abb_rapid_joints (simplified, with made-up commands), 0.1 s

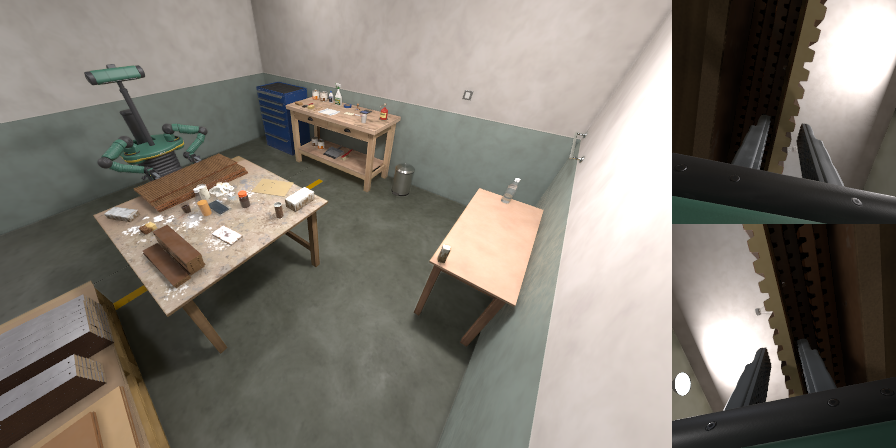R joints 58 94 32 137 132 97 32, 491 -202 939, 100 -1 1, 1 1 -100, 33. L joints 61 96 33 137 130 93 30, 491 201 936, 100 0 0, 0 0 100, 33. Torso joints 676. Base. Camera 2935 -789 2123, -44 60 -67, 80 60 0
T_ROB_R: MoveAbsJ [58.2,93.9,31.7,137.4,131.7,96.8,32.2], v10, fine, tool0;
T_ROB_R: g_MoveTo 33.4;
T_ROB_L: MoveAbsJ [61.2,95.6,32.6,137.2,130.0,93.3,30.0], v10, fine, tool0;
T_ROB_L: g_MoveTo 33.4;
Set_torso [676.0];
Set_base [0.0,0.0,0.0];

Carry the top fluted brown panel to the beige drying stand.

T_ROB_R: MoveAbsJ [57.8,93.9,32.8,136.3,132.8,95.7,32.5], v50, fine, tool0;
T_ROB_L: MoveAbsJ [60.8,95.5,33.8,136.1,131.1,92.3,30.4], v50, fine, tool0;
Set_base [0.1,0.1,0.0];
